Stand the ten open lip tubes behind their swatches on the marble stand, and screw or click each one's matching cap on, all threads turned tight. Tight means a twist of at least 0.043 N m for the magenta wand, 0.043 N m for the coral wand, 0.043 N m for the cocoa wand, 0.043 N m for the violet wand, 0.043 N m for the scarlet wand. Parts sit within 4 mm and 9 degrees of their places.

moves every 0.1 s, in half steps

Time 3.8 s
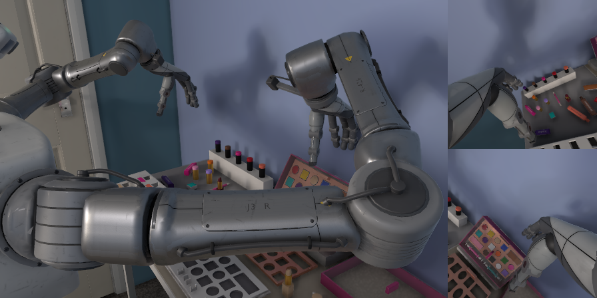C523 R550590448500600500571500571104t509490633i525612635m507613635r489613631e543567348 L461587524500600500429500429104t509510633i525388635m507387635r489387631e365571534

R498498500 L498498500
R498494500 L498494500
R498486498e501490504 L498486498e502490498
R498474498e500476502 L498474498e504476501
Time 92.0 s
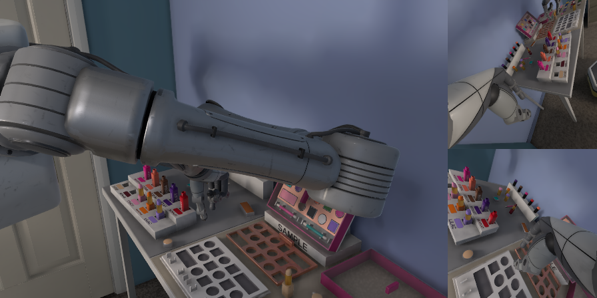C523 R487626446499600501547499588016t515528634i516574636m507547580r489543571e538563366 L394614562500600500402500519015t515471635i517427635m507453580r489457571e308533517

R602504398498552500500
R602506400498552500500
R604506401498552498500
R602508402498550498500
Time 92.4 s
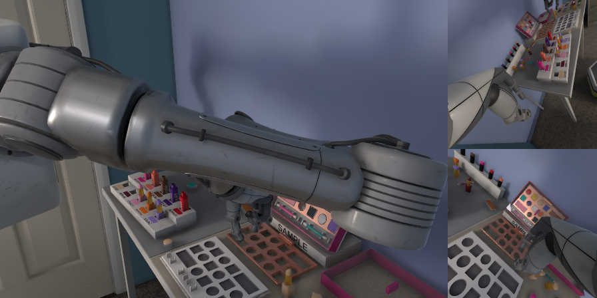C523 R509627425500600501577500564016t515528634i516574636m507547580r489543571e539556341 L394614562500600500402500519015t515471635i517427635m507453580r489457571e308533517

R596514407498548500500
R586518418498542500500
R561518441498530498500
R534520464498518498500
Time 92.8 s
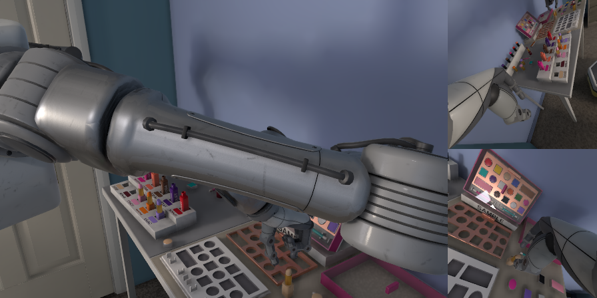C523 R524631411500600501591500542016t515528634i516574636m507547580r489543571e537550325 L394614562500600500402500519015t515471635i517427635m507453580r489457571e308533517

R513516484
R503508495
hold
R498500498500500500500
hold
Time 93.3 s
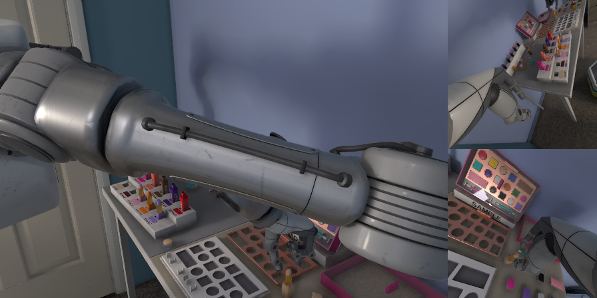C523 R526633409500600500592500539016t515528634i516574636m507547580r489543571e536551324 L394614562500600500402500519015t515471635i517427635m507453580r489457571e308533517

hold
hold
hold
R498500500
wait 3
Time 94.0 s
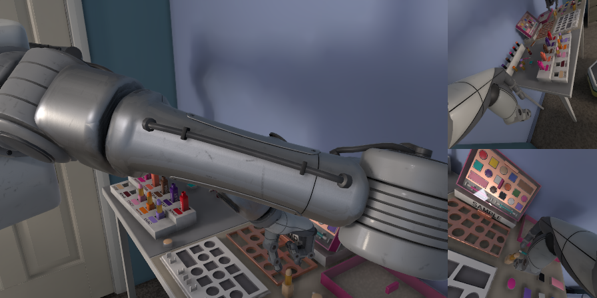C523 R526633409500600500592500539016t515528634i516574636m507547580r489543571e536551324 L394614562500600500402500519015t515471635i517427635m507453580r489457571e308533517

R500518500500504500500t500503500i500496500
R500538500500508500500t501504500i500495500
R500540500t501504500i500494500
R500532498t500504500i500494500
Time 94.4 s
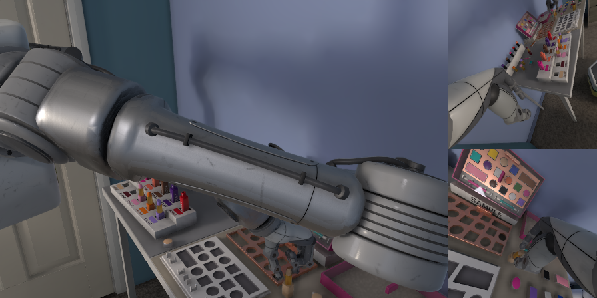C523 R526639409500600500593500536012t515531634i516570636m507547580r489543571e536556326 L394614562500600500402500519015t515471635i517427635m507453580r489457571e308533517

R498518498i500494500
R498506498t501503500i501494500
Rt501503500i501494500
Rt501504500i501494500
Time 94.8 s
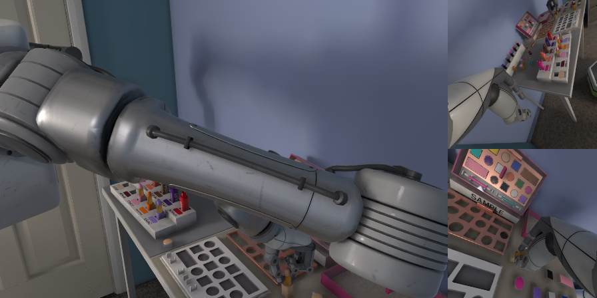C523 R526642409500600500593500536004t516534634i517563636m507547580r489543571e536558326 L394614562500600500402500519015t515471635i517427635m507453580r489457571e308533517

Rt500499500i500498499
R500496498t500506498i501493497m500500499r500500499
R498484498t501512496i502487495m500500497r500500497
R496464499t502518494i503484494
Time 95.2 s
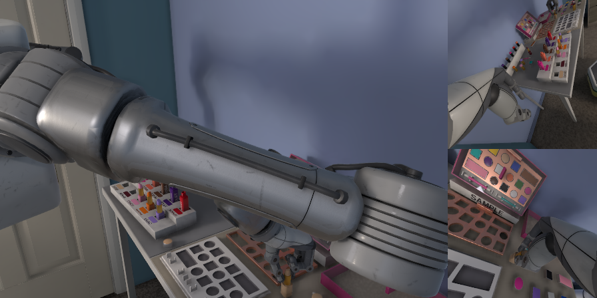C523 R526641409500600500593500536002t516535634i518560635m507547579r489543570e536557326 L394614562500600500402500519015t515471635i517427635m507453580r489457571e308533517

R488434510500496500500t501516495m500500497r500500497
R474408525500490500500t501516495m500500497r500500497
R451408549500480500500t501516495m500500497r500500497
R428424571500472500500t501516495m500500497r500500497
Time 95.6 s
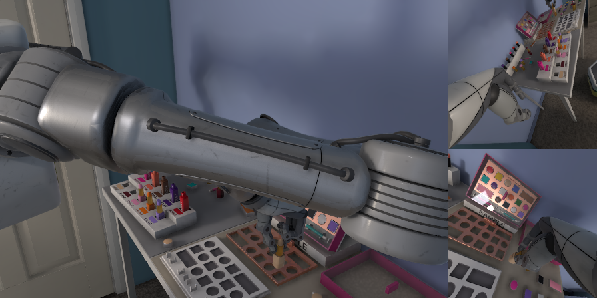C523 R520624415500600500590500543001t516536634i518559635m507547575r489543566e539550330 L394614562500600500402500519015t515471635i517427635m507453580r489457571e308533517

R415442587500466500500t502516495m500500497r500501497
R410458592500464502500t502516495m500500497r500501497
R408470593500462502500t502516495m500500497r500501497
R408478593500462500500t502516495m500500497
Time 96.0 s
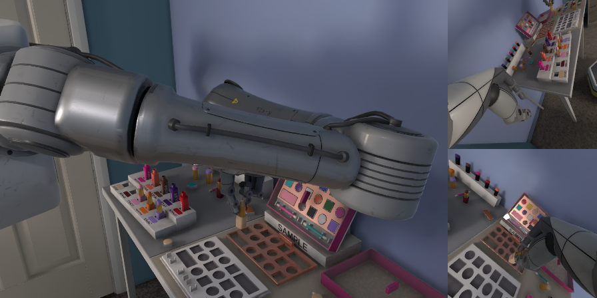C523 R503615433500600500578500563001t516536634i518559635m507547572r489544563e541554355 L394615562500600500402500519015t515471635i517427635m507453580r489457571e308533517

R408484593500462500500t502516495m500500497r500501498
R405488595502462502500t502516495m500501498
R405492595502462502500t502515495m500501498r500502499
R407494595502462500500t502515495e462516609
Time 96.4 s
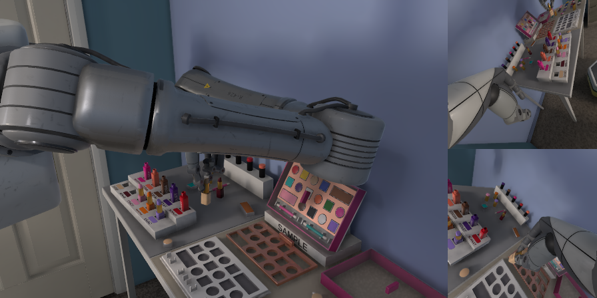C523 R480612457500600499554501584001t516537634i518559635m507548568r489545561e536557382 L394615562500600500402500519015t515471635i517427635m507453580r489457571e308533517

R407498595502462500500
R408502593502462502500
R407502595504462503500
R407504595504462503500e442508584
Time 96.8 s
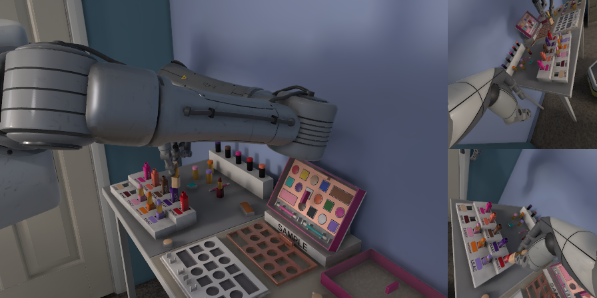C523 R462612476501600499531501595001t516537634i518559635m507549568r489547560e525558405 L394615562500600500402500519015t515471635i517427635m507453580r489457571e308533517

R408510593502462502500e437510579
R409512594502462500500e433506576
R411516594504462501500e428508571
R411520594504464503500e421510568
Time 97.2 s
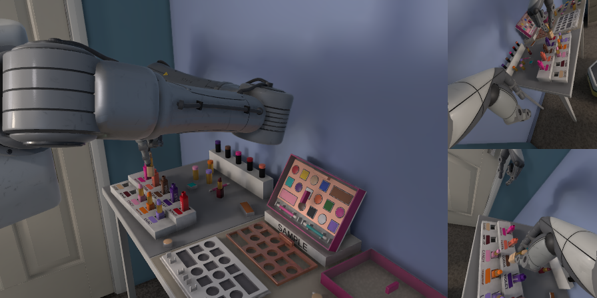C523 R439615500501600498498502600001t516537634i518559635m507549568r489547560e510559423 L394615562500600500402500519015t515471635i517427635m507453580r489457571e308533517

R412528592504464503500e416512562
R417536589504466503500e411516555
R427550577504470503500
R443560562504476503500e419512539
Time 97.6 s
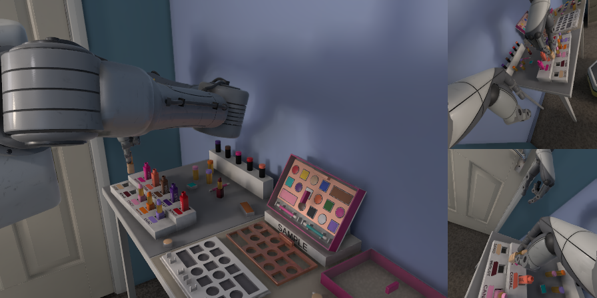C523 R421623519501600498473502596001t516537634i518559635m507549568r489547560e491562436 L394615562500600500402500519015t515471635i517427635m507453580r489457571e308533517

R466554536504486503500e446498526
R491538514e472494515
R502524502504500501500e491494504
R504510499504500501500e495494505
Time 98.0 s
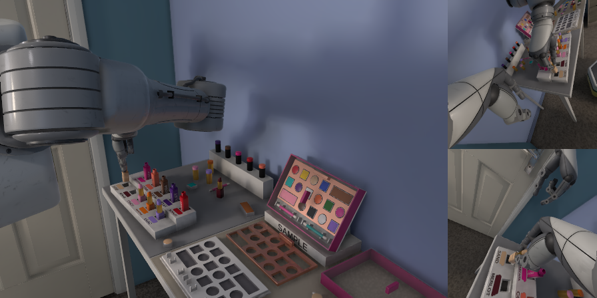C523 R416632524500600499466501594001t516537634i518559635m507549568r489547560e483560440 L394615562500600500402500519015t515471635i517427635m507453580r489457571e308533517

R502502498e495496503
hold
hold
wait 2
R501498496
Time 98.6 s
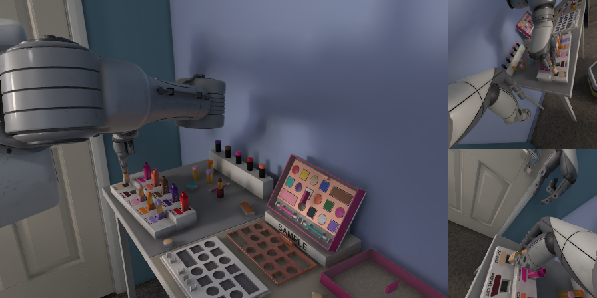C523 R416633525500600500466500594001t516537634i518559635m507549568r489547560e483559440 L394614562500600500402500519015t515471635i517427635m507453580r489457571e308533517

hold
R501498494
hold
hold
hold
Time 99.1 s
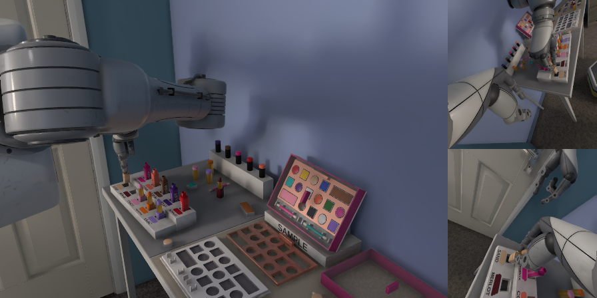C523 R416633524500600500466500594001t516537634i518559635m507549568r489547560e483559440 L394614562500600500402500519015t515471635i517427635m507453580r489457571e308533517

R497502495502492498500
R495508495505486495500
R497514495505488497500
R499516496504494499500
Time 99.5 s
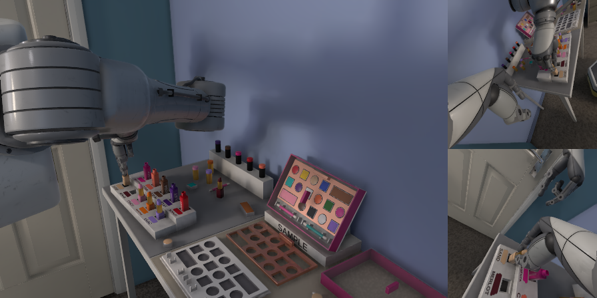C523 R415636524502600503459498591001t516537634i518559635m507549568r489547560e483560440 L394614562500600500402500519015t515471635i517427635m507453580r489457571e308533517

R501518496t504516495
R500516498
R500510498
hold
